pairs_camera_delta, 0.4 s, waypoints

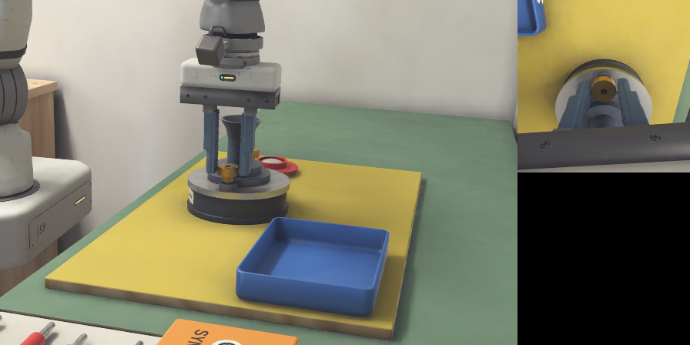R -36 -11 936, -4 96 27, -99 -8 14, 29. Camera 325, 4 -96 -27

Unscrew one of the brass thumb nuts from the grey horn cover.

position x=+0 y=+0 z=+0 rotation rx=-1.9 ry=+43.2 rz=+12.0
